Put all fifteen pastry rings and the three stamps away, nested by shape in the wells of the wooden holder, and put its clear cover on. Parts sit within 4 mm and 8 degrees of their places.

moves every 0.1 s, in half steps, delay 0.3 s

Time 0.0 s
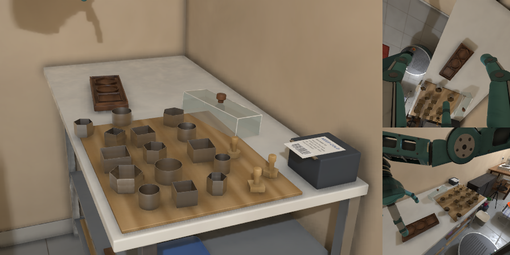C524 R404553618500600500594500533148t500416653i573542653m427542653e410496559

hold
R502500503503494501500t500506500i495497500m505497500
R508502509506484498500t500512500i490494500m510494500
R527506528521480495500t500511500i490494500m510494500
R548512552539480490500t500509500i491495500m509495500
R580516559555480484500t500506500i491495500m509495500
R606510548559476476500t500505500i491495500m509495500
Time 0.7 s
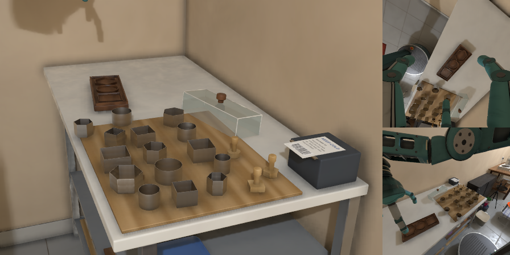C524 R406553620501600503592498540135t500424653i565538653m435538653e410494560

R626506524553472468500t500505500i491495500m509495500
R633500505544470462500t500507500i491495500m509495500
R633500488533468456500t500508500i491495500m509495500
R631500475521466449500t500508500i490494500m510494500
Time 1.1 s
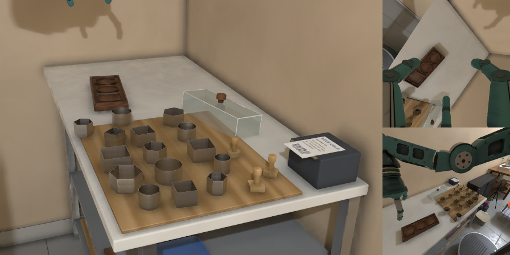C524 R424556632510591540582470548113t500433653i555532653m445532653e415506555

R628500460507464444500t500508500i490494500m510494500
R624500448496462442500t500508500i490494500m510494500
R618502438486462444500t500508500i490494500m510494500
R612506427476462448500t500508500i489494500m511494500
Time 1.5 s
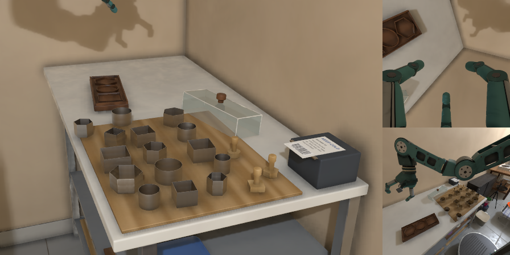C524 R452555629524575562554437556090t500442653i544525653m456525653e422519546

R605508416468466454500t500511500i489494500m511494500
R596508407462470458500t500512500i489493500m511493500
R587508401459472465500t500513500i490494500m510494500
R583510394456476472500t500513499i495497499m506497499
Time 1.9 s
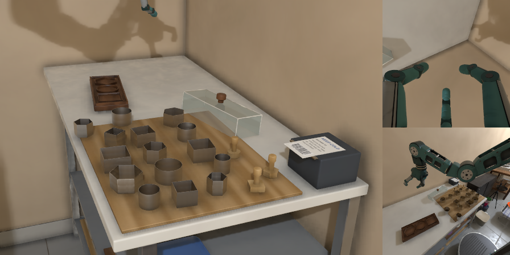C524 R476556615534571562510432572065t500452653i532519653m468519653e428525539

R575512387455480480500t500513499i496498499m504498499
R567512386455484487500t500503499i495497498m505497498
R562514382457488494500t500509496i484491493m516491493
R555518379458490500500t500503500i499500500m501500500
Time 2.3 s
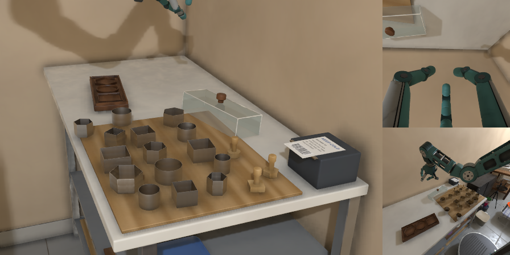C524 R494558594540578548481456588039t500468653i522513653m478513653e432529532

R549518378463492506500t500502501i503502502
R546520376466494511500t500500503
R541522372471496518500t500502499i498499499m502499499
R535524371474498523500t500511495i486492492m514492493
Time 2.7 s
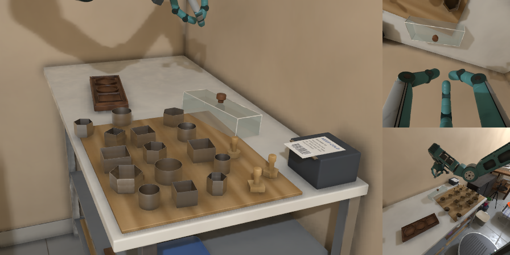C524 R507561568539588527471484594021t500476651i514508650m486508650e437532525

R531526372478498528500t500501500i501501500m498501501
R525528371481498533500
R529528373485496535500
R538526379490490531500
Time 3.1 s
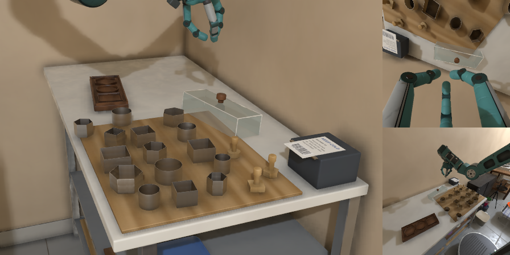C524 R514566541525596509469499595014t500481649i512507648m489507648e444533516

R557522390493480522500i502501501
R581518400497470509500
R596516410498460501500
R599516415501454497500
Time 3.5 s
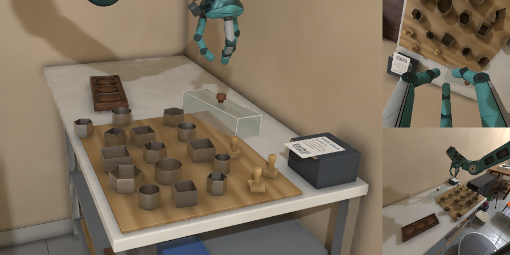C524 R521572515502600501464500593029t500477652i519511652m480511652e453530506

R590512423499450496500
R575510436499450496500
R553506456499454496500
R533504477502462496500
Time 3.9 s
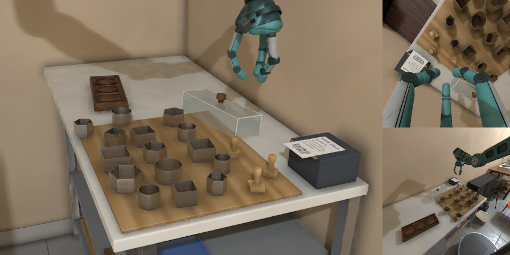C524 R539576496498600500439499579030t500477652i520512652m480512652e464522496

R516502491501474497500
R507500500501486497500
hold
hold
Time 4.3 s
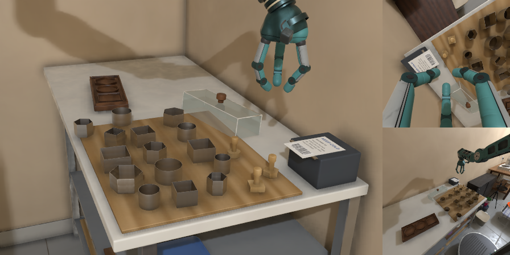C524 R549577487499600500418499557030t500477652i520512652m480512652e469516488

hold
hold
R498504501
R498512501e498516501
R498526501e500530500
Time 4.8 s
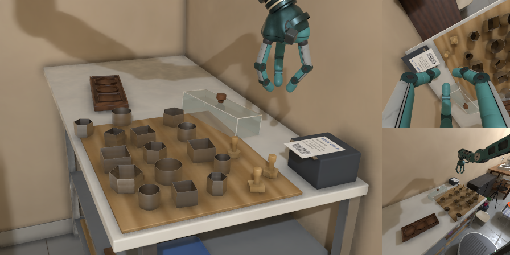C524 R549577487500600500416500554030t500477652i520512652m480512652e469516488

R500542500e500540500
R502552499e500542500
R502554499e500544500
R500548500e500546500
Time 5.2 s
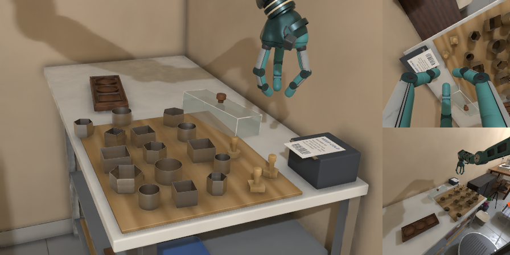C524 R549581487500600500416500554030t500477652i520512652m480512652e469520488

R500544500e500546500
R500544500e500546500
R500546500e500546500
R500546500e500546500
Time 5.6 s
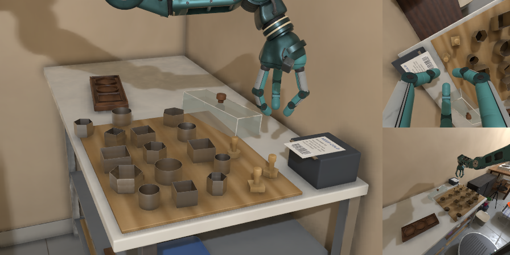C524 R549592487500600500416500554030t500477652i520512652m480512652e469529488

R500546500e500546500
R500544500e500546500
R500544500e500546500
R500542500e500546500
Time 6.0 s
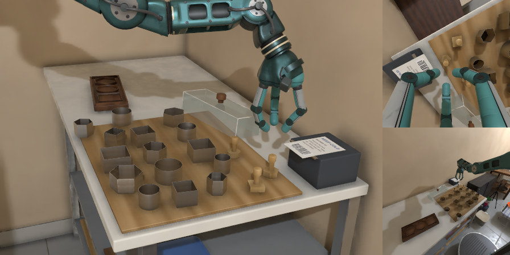C524 R549601487500600500416500554030t500477652i520512652m480512652e469538488

R500534500e498548501
R500522500e498536501
R500508500500498500500
hold
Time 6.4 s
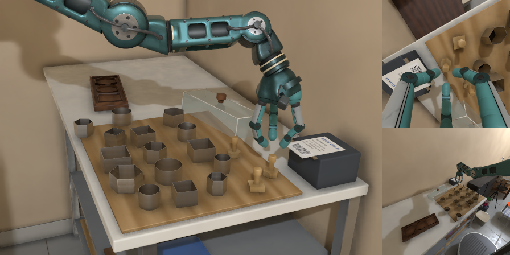C524 R549610487500600500416500554030t500477652i520512652m480512652e469548488

hold
hold
hold
R500526500500502500500t500504500i497498500m503498500
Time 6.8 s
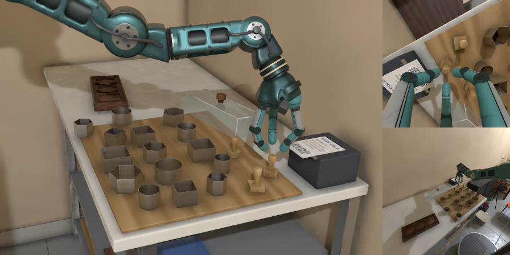C524 R549612487500600500415500553030t500477652i520512652m480512652e469552488

R500546500t500505500i496498500m504498500
R500542500i496497500m504497500
R503522501t500505500i496497500m505497500
R500510500t500505500i496497500m505497500
Rt500505500i496497500m505497500
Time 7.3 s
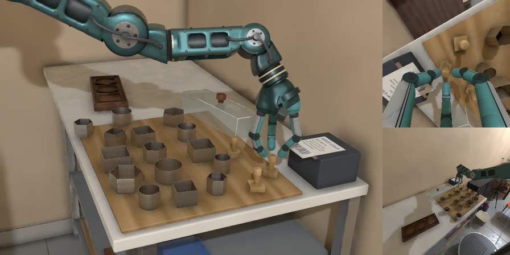C524 R549617487500600500416500554025t500480652i518511653m482511653e469551488

Rt500505500i495497500m505497500
Rt500502499i497498498m503498498
R500502500t500505497i493496496m507496495
Rt500506496i491495494m509495494
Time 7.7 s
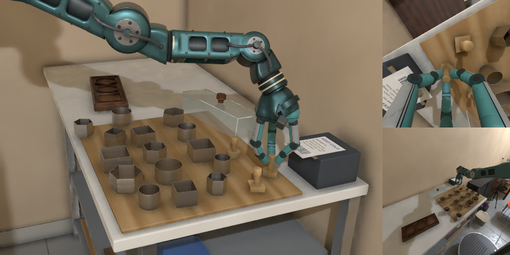C524 R549620487500600500416500554015t500485653i514508653m486508653e470550488

R500496500
R500480500i492496496
R500462500t500504498i495497497m506497497
R500440500
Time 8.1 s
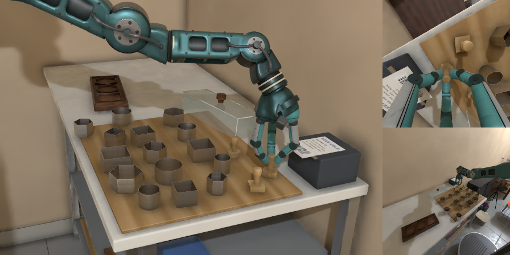C524 R549620487500600500416500554013t500485652i513507652m487507652e470550488

R500424500
R500424500
R500432500t500505498i494496497m507496497
R500448500i493496497
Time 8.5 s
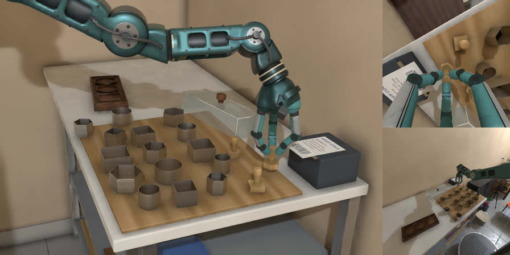C524 R549613487500600500416500554013t500485652i513508652m487508652e469552488

R500462500
R500480500m507495496
hold
hold
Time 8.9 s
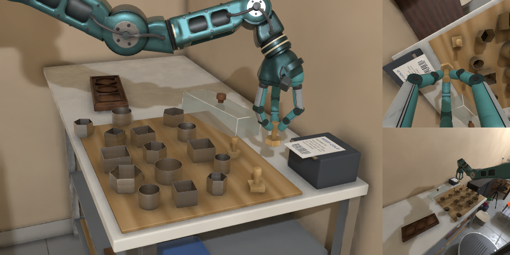C524 R549599487500600500416500554013t500485652i513508652m487508652e470551488

hold
B500500502
B500500510
B500500521
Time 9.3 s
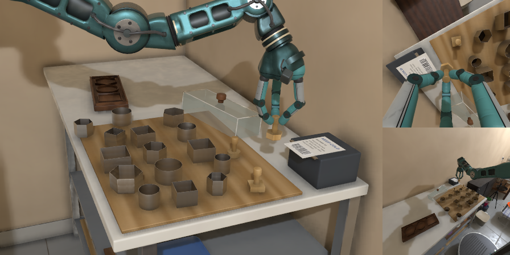C524 R549596487500600500416500554013t500485652i513508652m487507652e470550488

R499500503 B500500534
B500500544
R499500506 B500500554
B500500562
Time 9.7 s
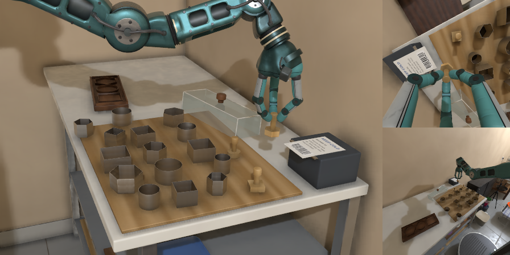C524 R549596494500600500414500551013t500485652i513508652m487507652e470550490

B500500569
B500500575
R498500501 B500500579
B500500582
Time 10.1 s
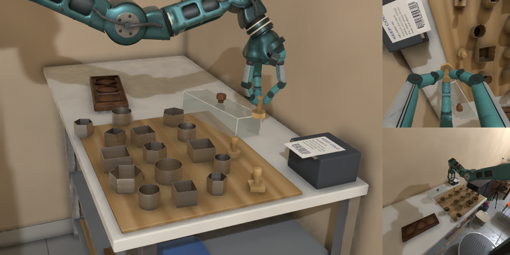C524 R543596522500600500407500537013t500485652i513508652m487507652e466550504

B500500583
B500500583
B500500580
B500500577
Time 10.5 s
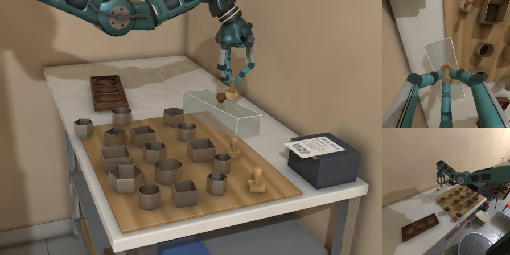C524 R527596558500600500401500514013t500485652i513508652m487507652e456550523

B500500571
B500500565
B500500557
R502500499 B500500548
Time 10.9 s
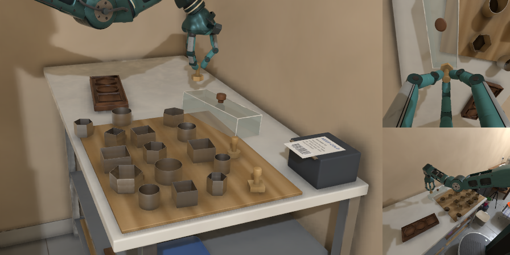C524 R503596590500600500400500492013t500485652i513508652m487507652e442550540

B500500537
R503498498 B500500526
B500500515
R503500498
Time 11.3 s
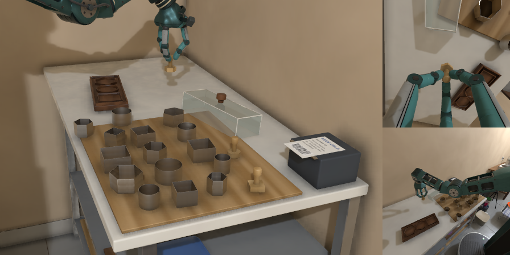C524 R483596608500600500403500476013t500485652i513508652m487507652e429550550

hold
R502500499
hold
hold
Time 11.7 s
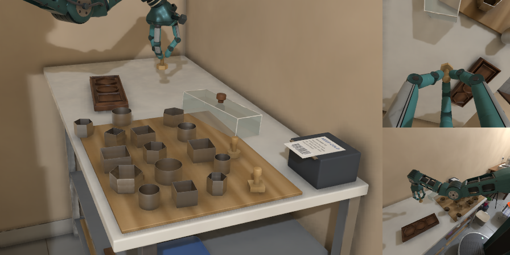C524 R478596612500600500404500472013t500485652i513508652m487507652e425550553

hold
R484500509500494500500i494495497m507495497
R466500521500486500500i494495497m507495497
R443500534500476500500m507495496
R428498543500468500500i494495497m507495496
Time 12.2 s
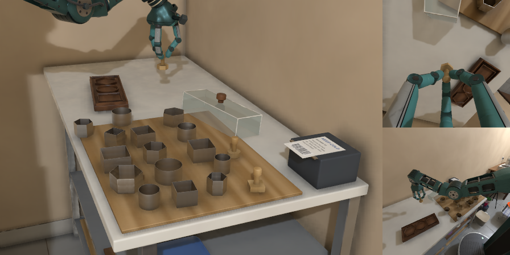C524 R478596612500600500404500472013t500485652i513508652m487507652e425550553

R419498544500466500500i494495497m507495496
R416500541500466500500t500506497i494495496m506495496
R414500538500464500500i493495496m507495496
R414500538501464502500i493495496m507494496
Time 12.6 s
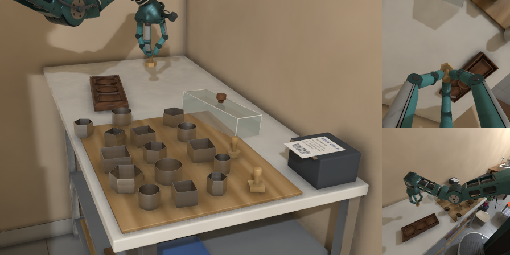C524 R466596619500600500411500455013t500485652i513508652m487507652e420552554

R412500534501466502500i493495497m507494496
R412500531501466502500i493495497m507494496
R410504528500466500500i493495497m507494496
R415516525500466500500i493495496m507494496
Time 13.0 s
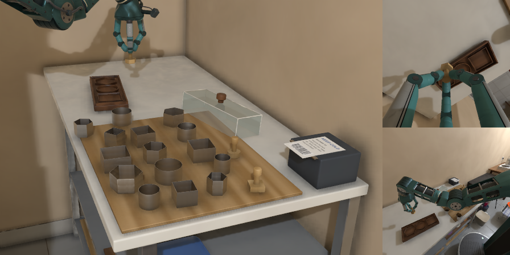C524 R448596627500600500425500434013t500486652i513507652m487507652e412555556

R438542516501472502500i493495496m507494496
R465564509501478502500i493495496m507494496
R487566502i493495496m507494496
R496550501i493495496m507494496
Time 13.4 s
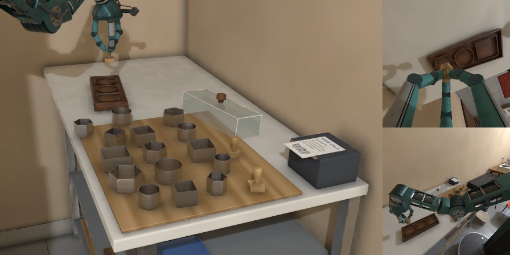C524 R430598633500600500443500418013t500486652i513507652m487507652e404558557

R500528500t500505498i494496497m506495497
R500512500t500504498i496496497m505495497
Ri496496497m505495497
Ri495496497m505495497
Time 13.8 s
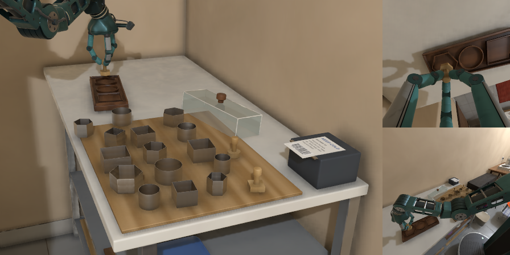C524 R427610634499600500449500414013t500486652i513507652m487507652e402562555

Ri495496497m505495497
Rm505495497
Rm505495497
Ri495496498m505495497
R500500500i496496498m505495497
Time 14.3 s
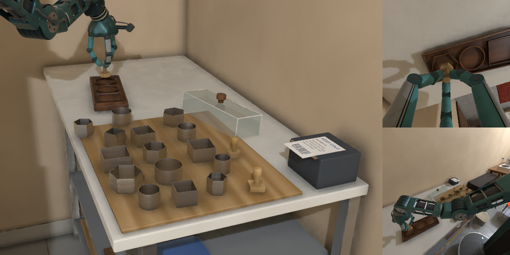C524 R427611634499600500449500414014t500485652i513508652m487508652e401562555

R501510504498500501500i495496498m505495497
R501520509498502504500i495496497m505495497
R500526507i495496497m505495497
R499524503i495496497m505495497
R500516500i495496497m506495497
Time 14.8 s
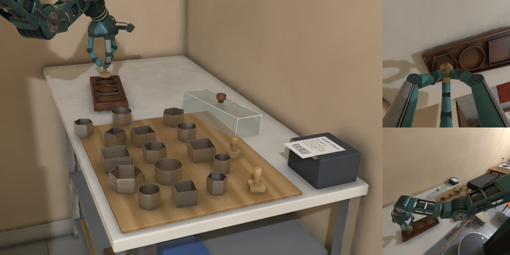C524 R427612634499600500449500414014t500485652i513508652m487508652e402561555

R500508500i495496497m506495496
Ri495496497m506495496
Ri495496498m505495497
Ri495496497m505495497
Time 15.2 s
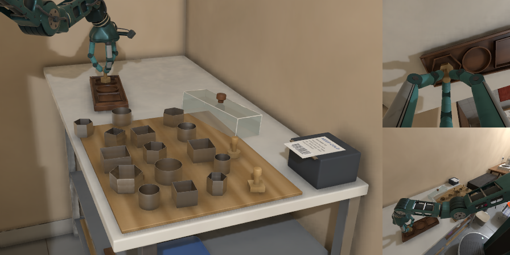C524 R427617635498600499448498415013t500485652i513508652m487508652e402560556

Rt500505498i495496497m506495497
Rt500504499i496497498m504496498
Rt500501499i499499499m501499499
R500502500t500499500i501500500m499500500
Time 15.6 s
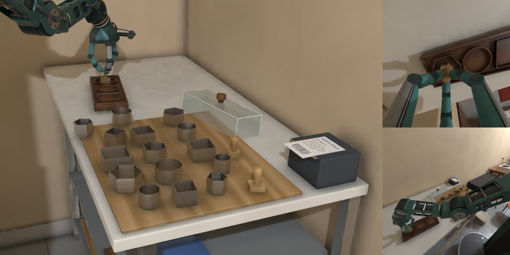C524 R427617635498600500448498415014t500485652i513508652m487507652e402560556

R500500500t500498500i501501500
Rt500498500i502501500m499501500
R500496500t500497500i502501500m498501500
R502492499t500495500i505503500m495503500
